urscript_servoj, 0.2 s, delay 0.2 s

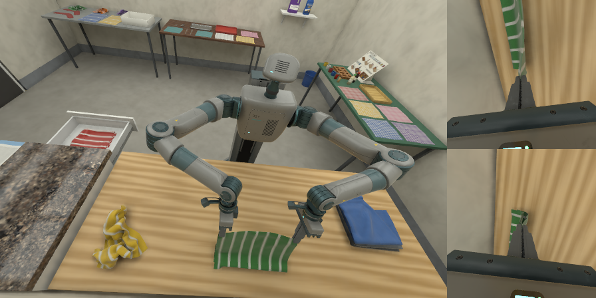R joints 103 37 -102 103 -99 76 -23, 687 -179 984, 34 1 -94, -94 -2 -34, 2. L joints 107 32 -107 104 83 -73 -15, 679 146 984, 34 1 -94, -94 -2 -34, 2. Torso joints 665. Base. Camera 856 -241 1752, -63 3 -77, -8 99 11
servoj([1.8062, 0.6470, -1.7728, 1.8054, -1.7195, 1.3191, -0.4051]) # right
rq_move(250) # right
servoj([1.8739, 0.5623, -1.8676, 1.8182, 1.4425, -1.2791, -0.2684]) # left
rq_move(250) # left
set_torso([0.665])
set_base([0.000, 0.000, 0.0000])

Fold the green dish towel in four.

servoj([1.8031, 0.6575, -1.7759, 1.8363, -1.7310, 1.3187, -0.3830]) # right
rq_move(255) # right
servoj([1.8712, 0.5682, -1.8707, 1.8471, 1.4297, -1.2787, -0.2432]) # left
rq_move(255) # left
set_base([0.000, 0.000, 0.0001])
